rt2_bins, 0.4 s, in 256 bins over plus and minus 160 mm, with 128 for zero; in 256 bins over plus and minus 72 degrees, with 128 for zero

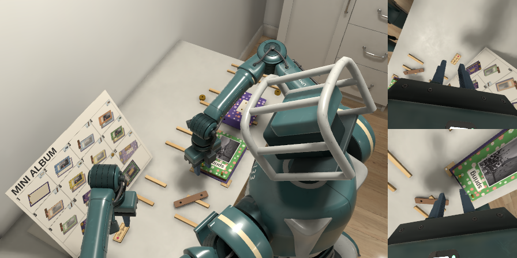R 346 2 71, 0 0 -100, -8 -100 0, 35. L 328 332 183, -1 0 -100, 73 68 0, 30. Base. Camera -154 524 1149, 46 -44 -77, -70 -71 0

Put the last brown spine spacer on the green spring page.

0 121 173 125 128 128 187 174 128 128 128 128 128 128 186 128 128 128
